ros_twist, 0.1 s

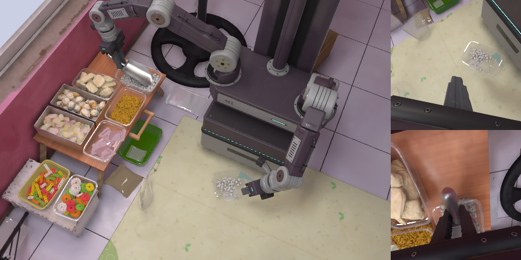R 148 -602 291, 4 27 -96, -100 -2 -5, 17. L 447 82 285, -3 -44 -90, -75 61 -27, 0. Camera 1182 156 1835, -49 -19 -85, -43 90 4

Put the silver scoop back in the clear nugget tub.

right_twist: {linear: {x: -0.001, y: -0.001, z: -0.026}, angular: {x: 0.05, y: 0.03, z: 0.00}}
right_gripper: {position: 0.000}
left_twist: {linear: {x: 0.000, y: 0.000, z: 0.000}, angular: {x: 0.00, y: 0.00, z: 0.00}}
left_gripper: {position: 0.000}
